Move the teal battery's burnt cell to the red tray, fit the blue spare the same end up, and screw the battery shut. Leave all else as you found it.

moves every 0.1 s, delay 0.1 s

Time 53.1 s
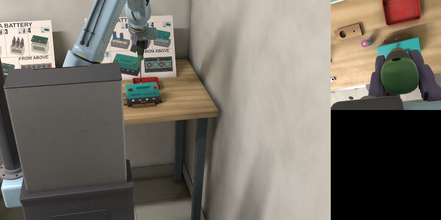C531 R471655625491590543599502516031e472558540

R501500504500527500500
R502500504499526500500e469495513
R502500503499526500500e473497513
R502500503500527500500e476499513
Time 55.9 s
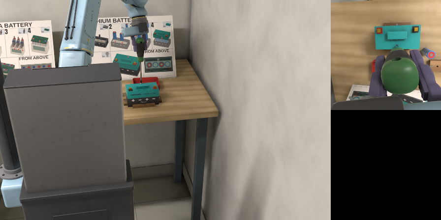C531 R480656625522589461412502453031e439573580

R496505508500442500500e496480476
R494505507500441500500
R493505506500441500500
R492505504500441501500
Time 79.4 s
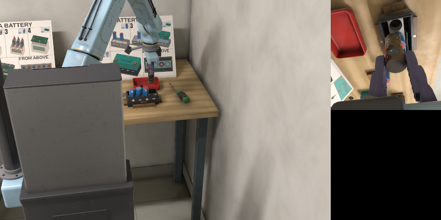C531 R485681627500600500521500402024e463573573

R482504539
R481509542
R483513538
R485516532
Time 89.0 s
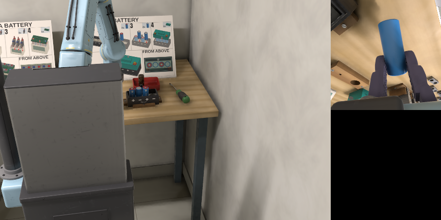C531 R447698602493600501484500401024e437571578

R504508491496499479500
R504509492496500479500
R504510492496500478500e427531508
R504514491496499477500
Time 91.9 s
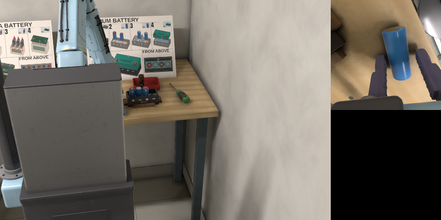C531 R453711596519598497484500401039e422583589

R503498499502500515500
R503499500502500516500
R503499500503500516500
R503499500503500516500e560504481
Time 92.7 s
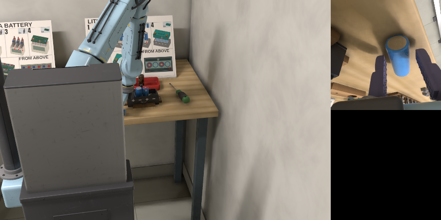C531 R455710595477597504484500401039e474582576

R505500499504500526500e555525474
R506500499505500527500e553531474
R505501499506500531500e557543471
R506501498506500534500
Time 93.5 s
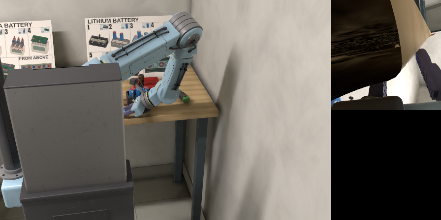C531 R459710595414549514484500401039e516611555

R499501500500500501500
hold
hold
R498501499500499500500
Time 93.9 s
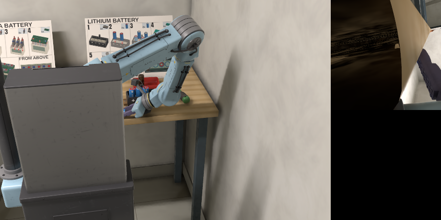C531 R459710595413547514484500401039e517614554

R497502498500498500472
hold
hold
hold
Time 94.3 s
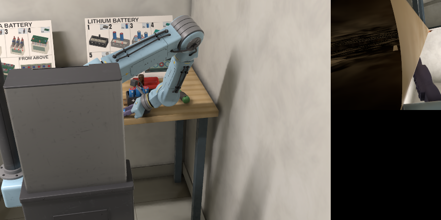C531 R458711594413547513485500401025e517614555

hold
hold
hold
hold
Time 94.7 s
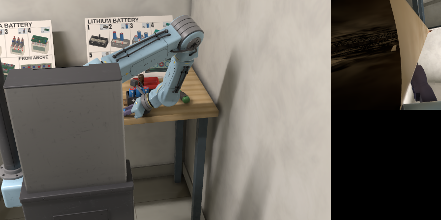C531 R458711594413547513485500401024e517614555

R500487500500500498500
R501472501499500494500
R504463504498500485500e476445493
R508461508496500476500e466435490
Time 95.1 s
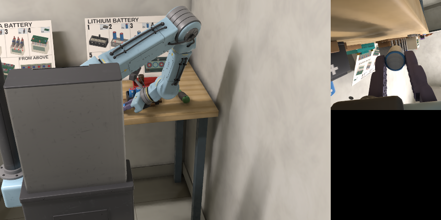C531 R459703594416553512485500401024e514606554

R513464510494500467500e451431496
R514470512494500462500e437434504
R514477512495499464500e435448511
R514482512495499467500e437462514
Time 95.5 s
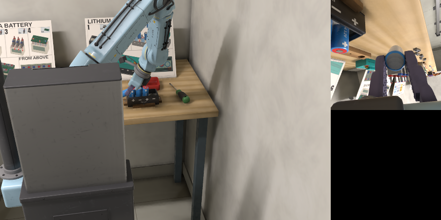C531 R464689599452588507486500401024e494578553

R514486512495499468500e440472516
R514488512496498470500e443481518
R515488512496498471500e447487518
R516489514496497470500e452493518
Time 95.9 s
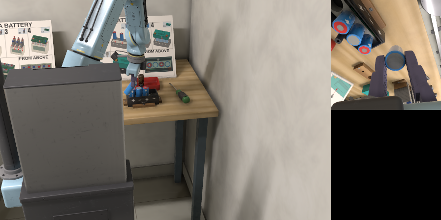C531 R471683604496600501489500401024e468565558

R518489517497494471500e459499519
R519490519498492472500e461503521
R520492521499491475500e466507521
R523495529500486483500
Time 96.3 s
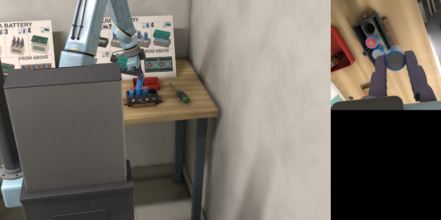C531 R478678611536593500498500400024e450563566

R524500532500484491500
R520508525500486496500
R512512516500490499500
R506509507
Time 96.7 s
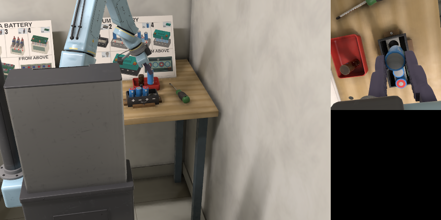C531 R486678622546588508517500401024e447567572

hold
hold
hold
R500507499501500500500
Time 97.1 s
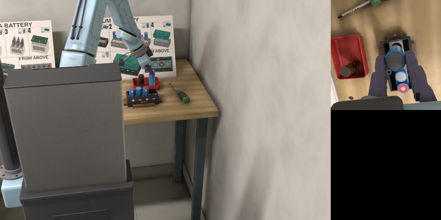C531 R487680624546588510521500402024e448569574

R500514498502499500500
R500520498
R500522499501500500500
R500521500
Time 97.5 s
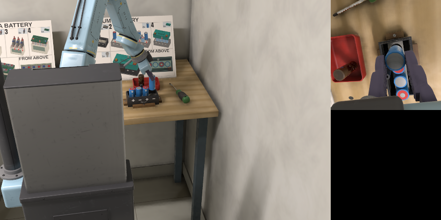C531 R487687623546588512522502402024e446572578

R499516500
R500509500
hold
hold
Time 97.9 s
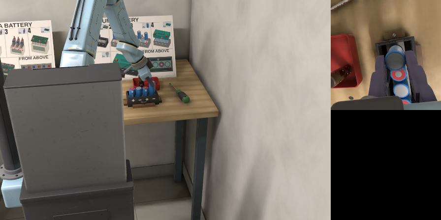C531 R487693623546588512521503402024e443577583

hold
R500499499
hold
R500503500
R500506500
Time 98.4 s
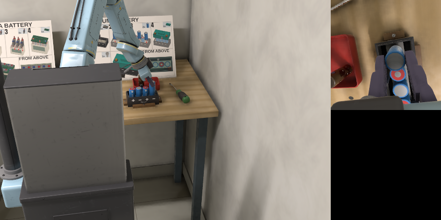C531 R488693623546588513521503402024e443577583

R500505500
hold
hold
hold
R500504500
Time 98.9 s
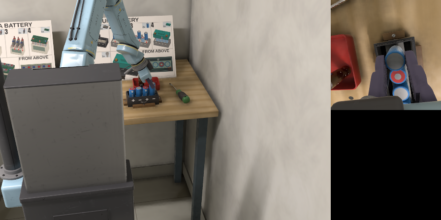C531 R488694623546588512521503402024e443578584

R499508500e501506505
R499509500e500506506
R501508499e498506506
R500507500e497506506
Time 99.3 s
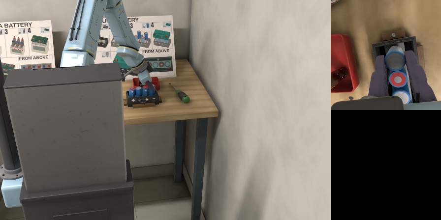C531 R487697623546588513521503402024e443580586

R500506500e498505504
Re499503502
hold
hold
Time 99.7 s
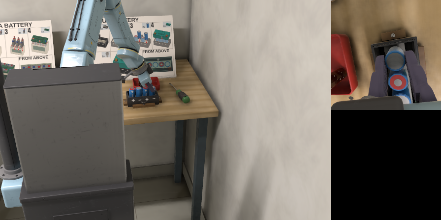C531 R487699623546588513521503402024e442582588

R500503500500500501510
R500503500500500500509
R500501500500500500500
hold
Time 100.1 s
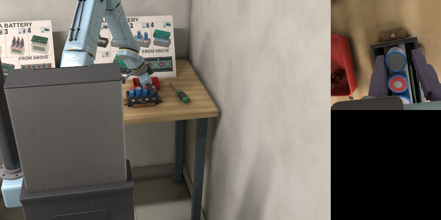C531 R488700623546588513521503402034e442582588

hold
R500500502
R499500503
hold
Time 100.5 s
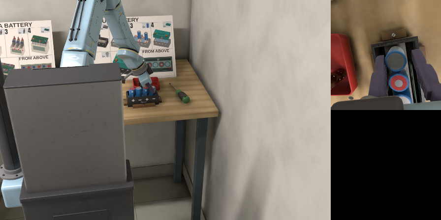C531 R487699623546588513521503402034e442582588

hold
hold
R501483500
R501466500
R501458499
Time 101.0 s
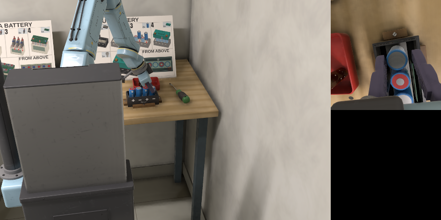C531 R487699624545588512522503402034e443580586

R500459500
R500463501
R500469500
R500483501
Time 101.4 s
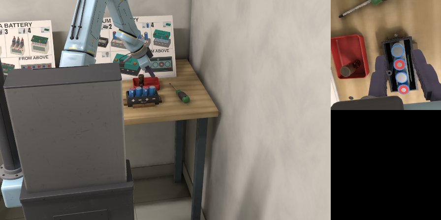C531 R487679624545588513521503402034e447568573

hold
hold
hold
hold
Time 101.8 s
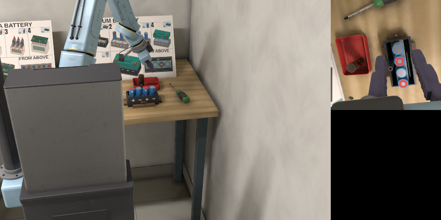C531 R487675624545588512521503402034e448566570

R499500500500501500500
R496501501501502501500
R493501503502504502500
R490502504502507502500
R486502505503509503500e490502505
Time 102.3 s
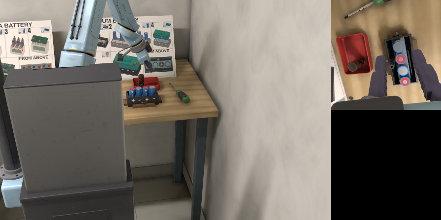C531 R486675624545589512519504402034e447566571

R482502506504511504500e486502505
R478502508505513505500e485502506
R475503509506515506500e484502506
R471504510507517507500e482503506
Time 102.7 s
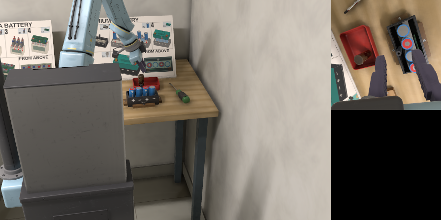C531 R478676627541590510501511401034e442567573

R467504511507518508500e480503506
R464503512507519508500e479503505
R462502511507520508500e477503505
R459502512508520509500e476503504
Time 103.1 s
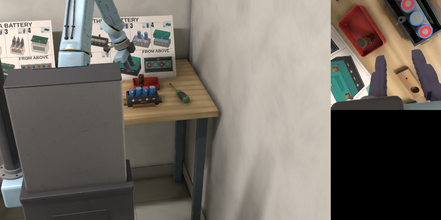C531 R464678632534594510473520406034e433568575

R457502513508520510500e475504503
R455502512507521511500e474504502
R454501512507521511500e474504501
R453500512507520510500e475503499
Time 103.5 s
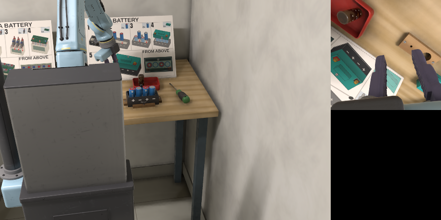C531 R446679637523597511442523422034e422570577

R454499511506519510500e476503498
R454498510506519511500e475503497
R456498508505517511500e477503496
R458497508505516511500e479503496
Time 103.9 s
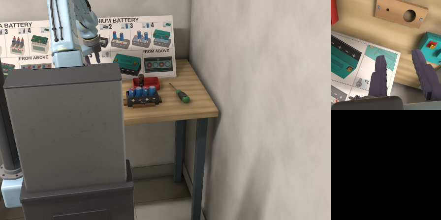C531 R428678641514598515421520442034e411572576

R461497507505514510500e481502496
R464497506504513509500e482502496
R468497505503511508500e485502496
R473497504502509507500e488502496
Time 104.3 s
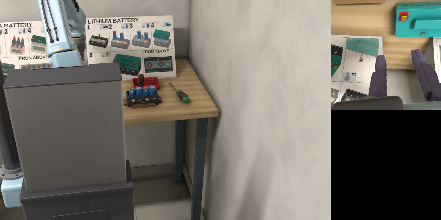C531 R408677645502598520406509466034e402573574

R479497503502507506500e490501496
R484498502501505504500
R489499501501503503500
hold
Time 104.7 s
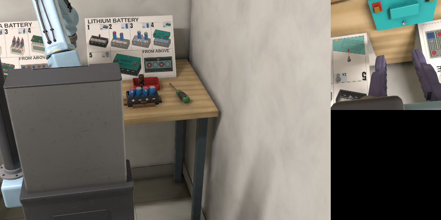C531 R399676646496597523403502477034e397574572

R499499500
hold
hold
R501500500
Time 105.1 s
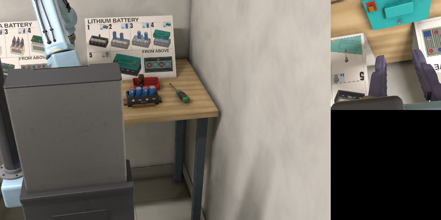C531 R397676646495597524402500479034e397573572

hold
R500503500500500500536
R500516500
R500531500
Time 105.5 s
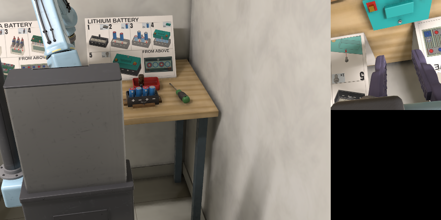C531 R397676646495597524402500479034e397574572

R500538500
R500536500
R500530499
R500522500
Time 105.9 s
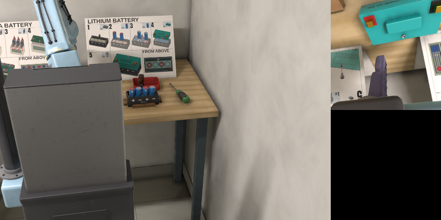C531 R397690646495597524402500479070e397581580

R500511500
hold
hold
R500504499493500499500
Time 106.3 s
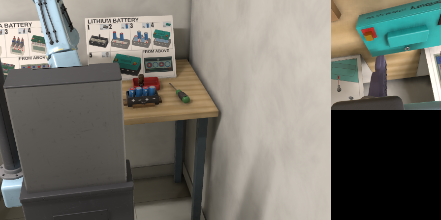C531 R397696646495597524402500478070e397584583

R499509499485500497500
R499513499483500496500
R499515498486500496500
R499515499492500498500
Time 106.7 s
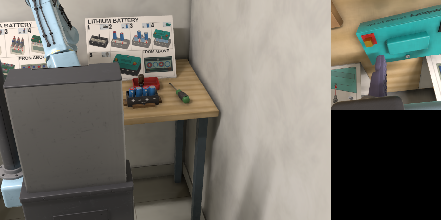C531 R397699646498600507402500478070e392591585

R496513499
R498507499
hold
R500501500
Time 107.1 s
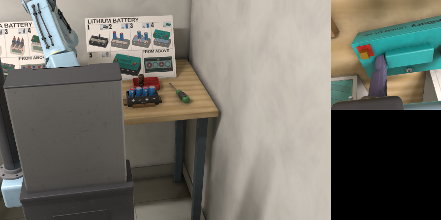C531 R396705645500600500402500479070e390596588

R500501501500500500470
hold
R500500500
hold
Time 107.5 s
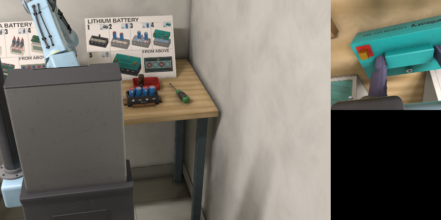C531 R396705646500600500402500478061e390596588

hold
hold
hold
hold
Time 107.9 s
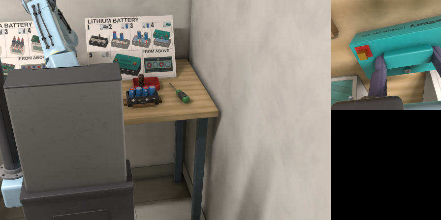C531 R396705645500600500402500479055e390596588

R500490500
R500481500
R499477500
R499479501500500499500
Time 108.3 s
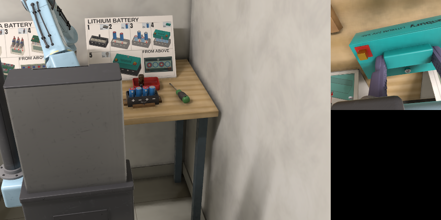C531 R396699645500600500402500478055e390594586

R500486501
R500495500
hold
hold
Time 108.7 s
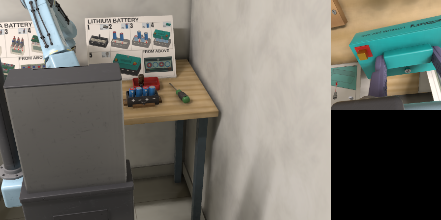C531 R396695646501600500402501478055e389591584

R503486499e507490496
R507472498
R518462494
R528460491
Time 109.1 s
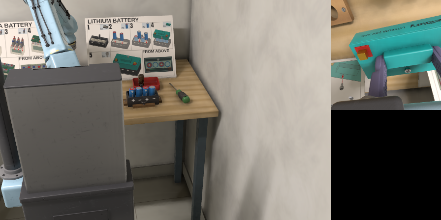C531 R397689645501600500402501478055e392587582

R543463488
R554467484
R561475481
R564482480
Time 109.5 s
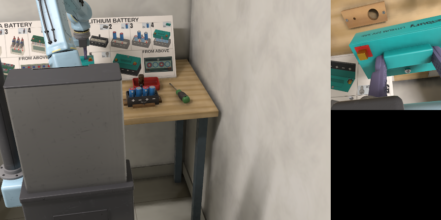C531 R418672639501600500402501478055e402574575

R564489480
R566493480
R566499480
R566504480e539496501
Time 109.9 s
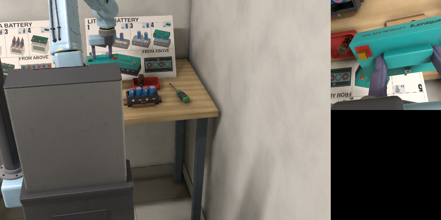C531 R446668630500600500402500478055e416567572

R564510480
R563516480500501501500
R555526482
R545533486
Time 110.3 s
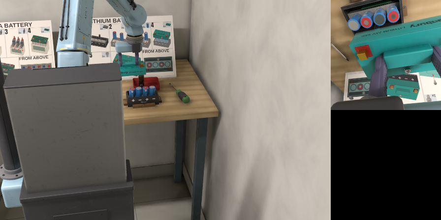C531 R473673622499600500402499479055e433567574

R527536491
R513536496
R503529499
R500520500
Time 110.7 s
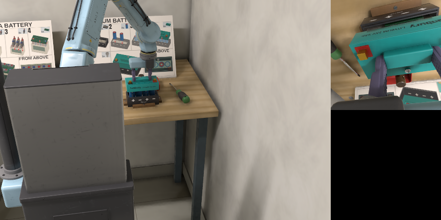C531 R484689618500600500402500479055e445575581

R500510500
hold
hold
hold
R499499499
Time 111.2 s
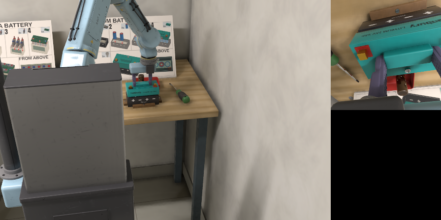C531 R484693618500600500402500479055e446578584

hold
R499500499
R500502500
R500503500
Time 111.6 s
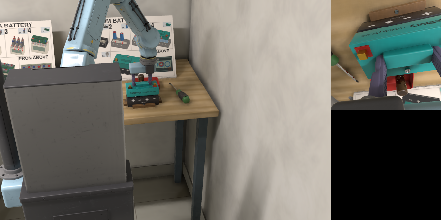C531 R483692618500600500402500479055e446578584

R500503500
hold
hold
hold
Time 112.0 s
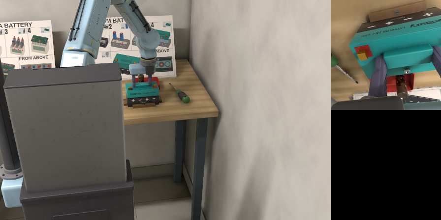C531 R484694618500600500402500479055e446579584

R500500501
hold
R500501501
R500502501
R500503500
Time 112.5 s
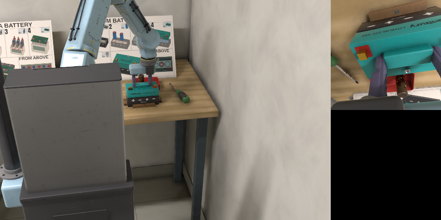C531 R484694618500600500402500479055e446579585

R500504500
hold
hold
hold
